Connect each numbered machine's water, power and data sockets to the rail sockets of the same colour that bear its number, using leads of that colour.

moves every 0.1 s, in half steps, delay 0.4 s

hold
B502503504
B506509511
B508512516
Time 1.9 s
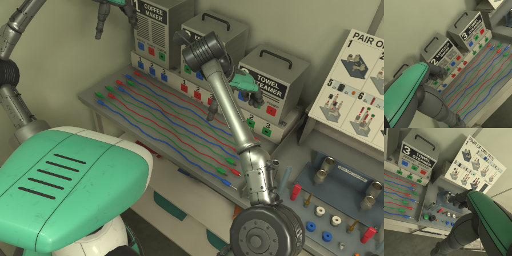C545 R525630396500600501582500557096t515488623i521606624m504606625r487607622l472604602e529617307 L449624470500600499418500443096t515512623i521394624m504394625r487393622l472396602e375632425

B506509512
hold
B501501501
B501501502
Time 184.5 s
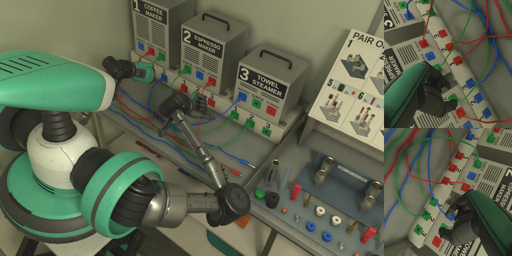C545 R520700465585551510473527593013t515528624i515567625m507544574r490540566l479539560e529698371 L458700522493551586404474507013t515472625i515433626m506456574r490460566l478461560e391726455

hold
hold
hold
hold
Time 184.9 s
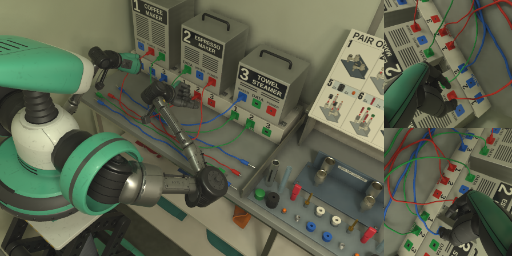C545 R507700478585551509474527593013t515528624i515567625m507544574r490540566l479539560e516698385 L445700534493551586404475508013t515472625i515433626m506456574r490460566l478461560e377726469

hold
hold
hold
hold
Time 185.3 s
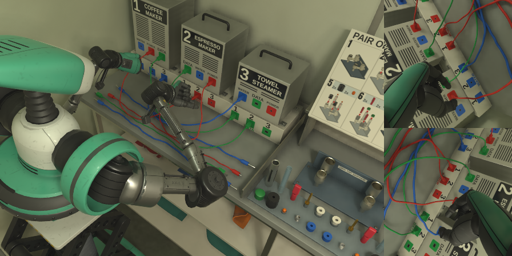C545 R508700477585551510474526593013t515527624i515567625m507544574r490540566l479539560e514698386 L447699533493551586404474507013t515472625i515433626m506456574r490460566l478461560e376726470

hold
hold
R510504493502506499500 L495504503499496498500
R523508483503512501500 L487512506500490496500
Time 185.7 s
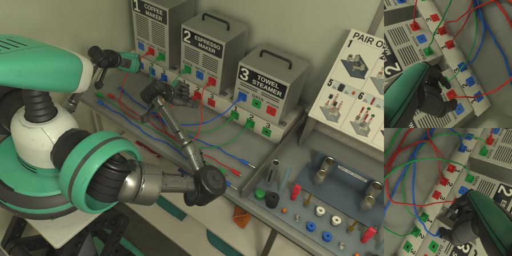C545 R507700478585551510474527593013t515527624i515567625m507544574r490540566l479539560e514698386 L446700534493551586404474507013t515472625i515433626m506456574r490460566l478461560e376726470

R546516467506520504500 L479522508499482494500
R563522455511528504500 L472530511498474492500
R574526447512534503500 L467534514499470489500e474512479
R578528445511536504500 L466538516498468487500e463508487
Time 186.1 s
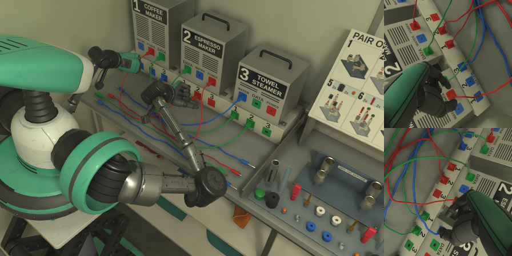C545 R509700477586551508476526594013t515528624i515567625m507544574r490540566l479539560e514698386 L445700535492551586403475506013t515472625i515433626m506456574r490460566l478461560e376726470

R578528445511536504500 L464538517498466487500e471508485
R578528445511536504500 L465538519499466489500
R577528443511536504500 L472540520499466489500
R580528444512536503500 L483540524499466489500e498504487
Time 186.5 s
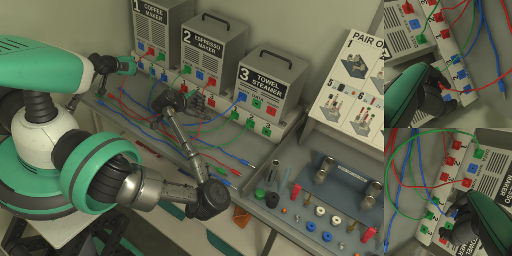C545 R522705467584553495495518598013t515527624i515567625m507544574r490540566l479539560e516699376 L439707537480553582402481488013t515472625i515433626m506456574r490460566l478461560e372729465

R578530449512536503500 L493542528498466487500e502498504
R577534457511536504500 L502544528498468487500e510496506
R569546473510536502500 L506550522497468488500e513498505
R561558489510534502500 L507550514499468489500e512498506
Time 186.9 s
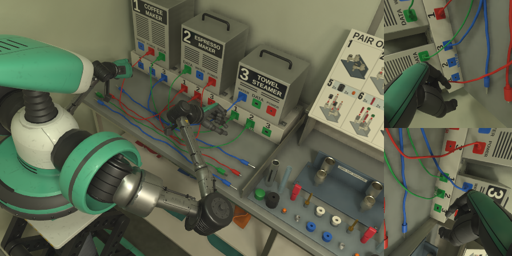C545 R538711455579557478519511598013t515528624i515567625m507544574r490540566l479539560e517699365 L432715541465556575407489465013t515472625i515433626m506456574r490460566l478461560e368730461

R542572500510530502500 L503552507499472489500e509500500
R521576503508526503500 L502550504500476491500e502500499
R506564504505518502500 L500540500499484494500e495498504
R501546502 L498528501498492496500e491496509
